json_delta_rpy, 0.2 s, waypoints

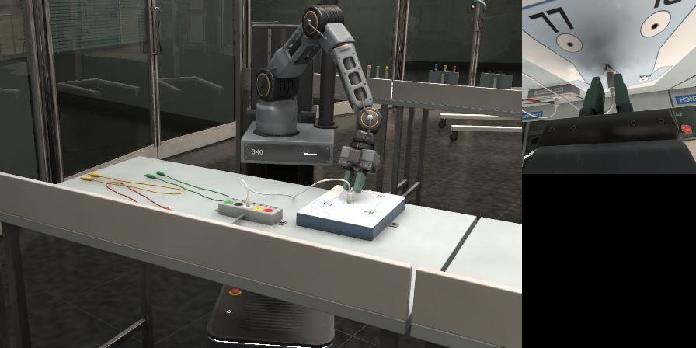R 493 251 79, 46 -20 -87, 40 92 0, 19. Base. Camera 2110 188 598, -95 -11 -29, -12 99 1

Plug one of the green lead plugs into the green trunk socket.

{"arm": {"position": {"x": -19.7, "y": -1.7, "z": 29.2}, "rotation": {"roll": 0.5, "pitch": 1.4, "yaw": 1.8}}}
